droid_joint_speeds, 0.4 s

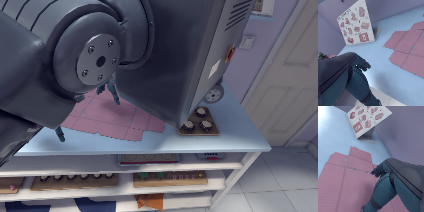R joints -18 13 -37 131 -24 -80 37, 336 -73 118, 0 -1 -100, 100 0 0, 96, tips 15 -12 123, 21 106 124, 4 106 125, -13 107 122. L joints 8 61 -57 138 1 -73 74, 339 191 120, 0 0 -100, -100 0 0, 96, tips 15 12 123, 21 -106 124, 4 -106 125, -13 -107 122. Torso joints 608. Base. Camera -149 364 624, 35 -69 -64, -83 -54 13

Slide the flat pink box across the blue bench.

[-0.01, 0.00, -0.01, 0.00, -0.01, 0.00, 0.00, 0.00, 0.000, 0.000, 0.000, 0.000, 0.000, 0.000, 0.000, 0.000, 0.000, 0.000, 0.000, 0.000, -0.01, 0.01, 0.00, 0.01, 0.00, 0.00, 0.00, 0.00, 0.000, 0.000, 0.000, 0.000, 0.000, 0.000, 0.000, 0.000, 0.000, 0.000, 0.000, 0.000, 0.000, 0.142, 0.118, -0.648]
